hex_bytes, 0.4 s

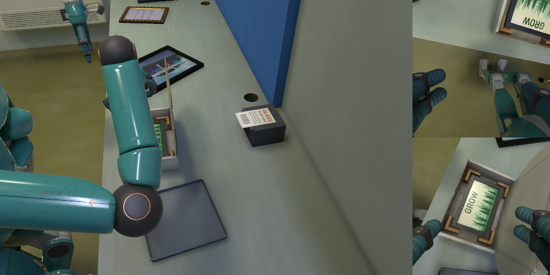R -197 530 715, -9 84 53, 83 -23 51, 82, tips 0 -54 146, 12 46 147, -12 45 147. L -375 526 952, 6 98 -16, 35 -18 -92, 85, tips 0 55 146, 12 -47 147, -12 -47 147. Base. Camera 787, -1 69 73, 100 1 0

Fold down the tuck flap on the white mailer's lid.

610A765B5610B3853B94180088480080077C80080077B8008008008008008008008E580077A8008008A68008008A5800800800800
